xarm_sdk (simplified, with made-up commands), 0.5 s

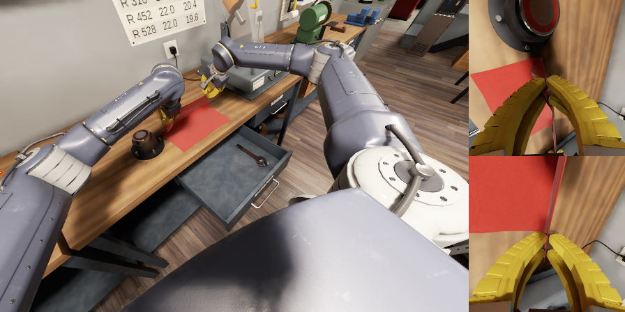R 754 -383 1009, 48 14 -86, 83 26 50, 1. L 700 -146 1010, 51 10 -86, 84 17 52, 0. Camera 81 -44 1477, 49 -36 -79, -59 -81 0
right.set_servo_cartesian([753.6, -383.1, 1008.6, 149.9, 0.5, 107.0])
right.set_gripper_position(7)
left.set_servo_cartesian([699.6, -146.1, 1010.2, 149.0, 0.2, 101.6])
left.set_gripper_position(0)

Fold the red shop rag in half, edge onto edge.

right.set_servo_cartesian([695.7, -394.3, 957.8, 132.9, 0.1, 107.4])
right.set_gripper_position(9)
left.set_servo_cartesian([644.2, -156.2, 960.1, 132.4, 0.1, 101.8])
left.set_gripper_position(3)
